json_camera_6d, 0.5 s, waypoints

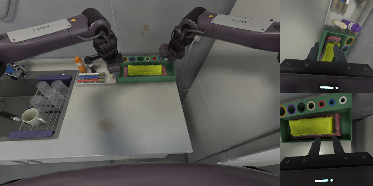R 133 -171 718, -18 24 95, 98 6 17, 32. L -119 -120 664, 1 23 97, -24 -94 23, 39. Base. Camera 656, 0 -56 -83
{"right": {"position": [0.133, -0.171, 0.718], "rotation": [0.011, -0.969, 0.245, 0.983, 0.055, 0.174], "gripper": 0.032}, "left": {"position": [-0.119, -0.120, 0.664], "rotation": [-0.971, 0.232, -0.050, -0.238, -0.944, 0.229], "gripper": 0.039}, "base": [0.000, 0.000, 0.000]}

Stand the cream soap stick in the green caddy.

{"right": {"position": [0.133, -0.172, 0.716], "rotation": [0.011, -0.969, 0.246, 0.983, 0.055, 0.174], "gripper": 0.032}, "left": {"position": [-0.142, -0.109, 0.662], "rotation": [-0.713, 0.698, -0.064, -0.701, -0.712, 0.045], "gripper": 0.039}, "base": [0.000, 0.000, 0.000]}
